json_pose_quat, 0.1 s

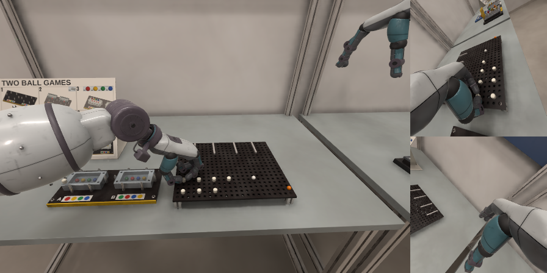R 602 -676 1138, 0 0 -100, 100 0 0, 119, tips 21 -14 152, 30 130 154, 6 130 155. L 679 -144 835, 0 0 -100, -13 99 0, 0, tips 24 -43 133, 27 -71 135, 9 -54 93. Base. Head -23 31. Camera 262 -35 1246, 79 -34 -52, -39 -92 0
{"right": {"position": [0.602, -0.676, 1.138], "rotation": [0.001, 0.707, 0.707, -0.001], "gripper": 0.119, "thumb": [0.021, -0.014, 0.152], "index": [0.030, 0.130, 0.154], "middle": [0.006, 0.130, 0.155]}, "left": {"position": [0.679, -0.144, 0.835], "rotation": [0.002, 0.068, -0.998, 0.001], "gripper": 0.000, "thumb": [0.024, -0.043, 0.133], "index": [0.027, -0.071, 0.135], "middle": [0.009, -0.054, 0.093]}, "base": [0.000, 0.000, 0.000], "head": [-0.405, 0.543]}

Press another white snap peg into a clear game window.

{"right": {"position": [0.603, -0.676, 1.138]}, "left": {"thumb": [0.025, -0.046, 0.132], "index": [0.028, -0.068, 0.134], "middle": [0.009, -0.053, 0.089]}}
